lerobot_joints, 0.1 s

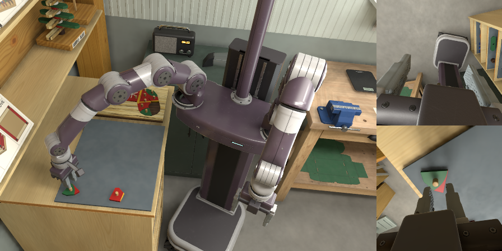R joints 31 60 24 48 0 48 55, 510 -457 71, -1 0 -100, -100 -8 1, 25. L joints 3 19 8 119 0 33 -3, 395 207 235, 0 0 -100, 0 -100 0, 94. Torso joints 869. Base. Camera 950 193 1127, -64 -27 -72, -45 89 7
{"right_j1.pos": 30.7, "right_j2.pos": 59.9, "right_j3.pos": 24.4, "right_j4.pos": 48.1, "right_j5.pos": -0.2, "right_j6.pos": 47.8, "right_j7.pos": 54.8, "right_grip.pos": 26, "left_j1.pos": 3.3, "left_j2.pos": 19.1, "left_j3.pos": 8.3, "left_j4.pos": 119.5, "left_j5.pos": 0.0, "left_j6.pos": 33.0, "left_j7.pos": -3.3, "left_grip.pos": 100, "t1.pos": 869.1, "forward.pos": 0.0, "left.pos": 0.0, "turn_left.pos": 0.0}

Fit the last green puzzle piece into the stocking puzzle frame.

{"right_j1.pos": 30.3, "right_j2.pos": 62.6, "right_j3.pos": 22.9, "right_j4.pos": 45.6, "right_j5.pos": 0.1, "right_j6.pos": 48.7, "right_j7.pos": 55.4, "right_grip.pos": 26, "left_j1.pos": 3.3, "left_j2.pos": 19.1, "left_j3.pos": 8.3, "left_j4.pos": 119.5, "left_j5.pos": 0.0, "left_j6.pos": 33.1, "left_j7.pos": -3.3, "left_grip.pos": 100, "t1.pos": 869.1, "forward.pos": 0.0, "left.pos": 0.0, "turn_left.pos": 0.0}
